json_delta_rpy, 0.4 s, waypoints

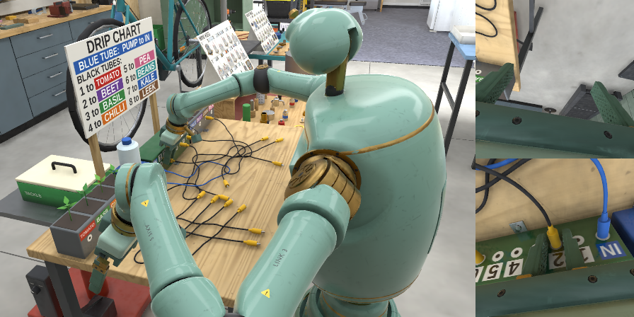R 649 -213 52, 31 1 -95, -1 100 1, 22. L 458 360 166, 43 -1 -90, 0 100 -1, 110. Base. Camera 63 799 692, 28 -83 -49, -95 -31 -2

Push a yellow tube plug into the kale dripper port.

{"right": {"position": {"x": -0.5, "y": -0.7, "z": 2.4}, "rotation": {"roll": 0.0, "pitch": 0.4, "yaw": 0.8}, "grip": 0.25}, "left": {"position": {"x": 0.1, "y": -0.3, "z": 0.4}, "rotation": {"roll": 0.1, "pitch": 0.2, "yaw": 0.3}}, "base": {"forward": 0.1, "left": 0.1, "turn_left": 0.0}}
